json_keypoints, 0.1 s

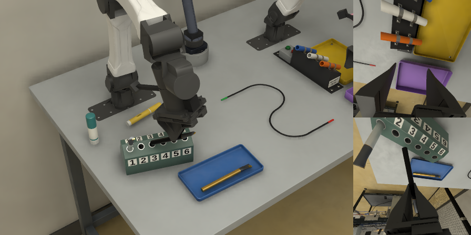R 390 -341 149, 31 11 -94, -37 93 -1, 11. L 397 292 102, -9 -6 -99, 0 100 -6, 75. Camera 1081 -802 959, -61 42 -67, 57 82 -1
{"right": {"points": [353.3, -354.3, 262.1, 396.2, -355.0, 148.9, 384.7, -326.1, 148.7]}, "left": {"points": [407.9, 298.7, 221.3, 397.7, 339.0, 99.1, 397.3, 244.2, 104.7]}}

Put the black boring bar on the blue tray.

{"right": {"points": [364.0, -347.3, 258.4, 397.3, -341.4, 142.8, 387.2, -323.0, 142.8]}, "left": {"points": [407.8, 298.6, 221.2, 397.7, 339.0, 99.1, 397.2, 244.1, 104.7]}}
